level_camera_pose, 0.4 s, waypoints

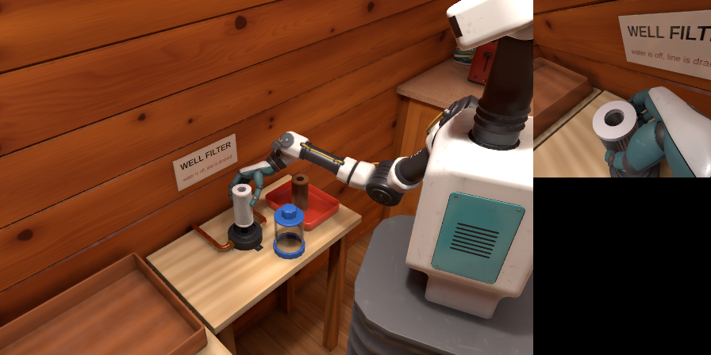R -101 792 995, -31 67 -67, -91 0 41, 50, tips 15 14 124, 22 78 126, 4 80 126, -13 75 122, -27 75 110. Base. Camera 956, -2 58 81, 100 4 0
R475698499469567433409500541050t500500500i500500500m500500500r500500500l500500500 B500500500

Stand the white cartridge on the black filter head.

R475700499469567433409500542034t501529494i499483497m500490498r500497499 B501500500
